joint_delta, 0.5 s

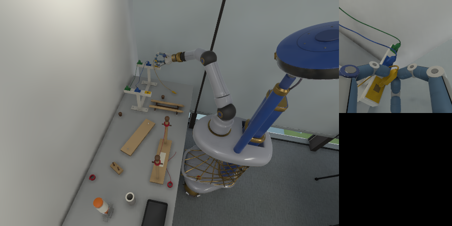R joints 50 46 -5 82 98 52 -43, 625 -433 255, 94 1 -34, 8 -98 18, 13, tips 0 -19 132, 10 6 131, -10 6 131. Torso joints 539. Base. Camera 304 786 1175, 9 -62 -78, -98 -20 5

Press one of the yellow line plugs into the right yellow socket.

R501505500499499502489487t500506497i499494498m500495498 B500500500
